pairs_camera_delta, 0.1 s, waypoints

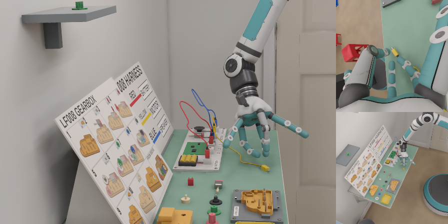R 253 101 1491, 20 89 -40, -19 43 88, 24, tips 0 -20 147, 113 -37 129, 12 16 146, -12 16 146, -113 -37 129. Camera 521, -4 -97 -24

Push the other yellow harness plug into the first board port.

position x=-1 y=+9 z=+0 rotation rx=-0.1 ry=-2.6 rz=-0.7 grip=-1 thumb thumb_x=+0 thumb_y=+0 thumb_z=+0 index index_x=+0 index_y=+0 index_z=+0 middle middle_x=-1 middle_y=+0 middle_z=+0 ring ring_x=+0 ring_y=+0 ring_z=+0 little little_x=+0 little_y=+0 little_z=+0
